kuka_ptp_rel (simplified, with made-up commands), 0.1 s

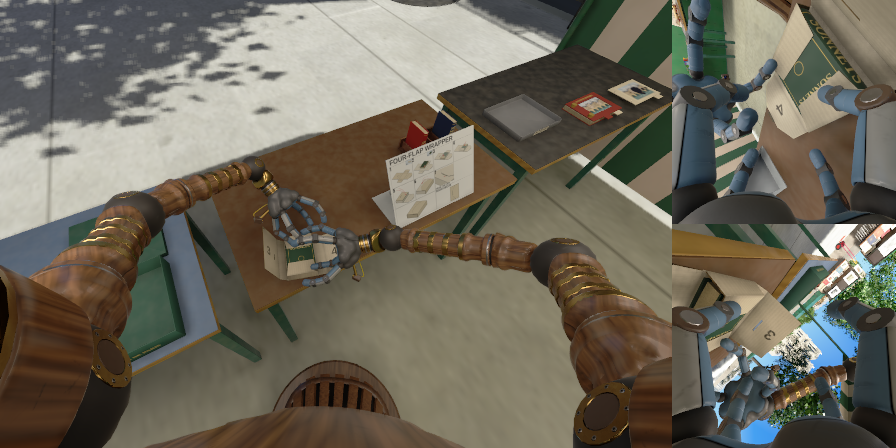R joints 38 56 -122 84 -18 35 58, 508 139 130, -18 95 -24, -5 24 97, 160, tips 0 -90 179, 90 0 179, 0 90 179, -90 -1 179. L joints 41 60 -104 57 121 -79 -69, 632 162 87, -42 -65 -64, -37 76 -53, 130, tips 0 75 179, 76 0 179, 0 -75 179, -75 0 178. Torso joints 557. Base. Camera 107 6 948, 55 5 -84, 9 -100 0

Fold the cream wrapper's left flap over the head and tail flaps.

R: GRIP(165.5)
L: GRIP(146.5)
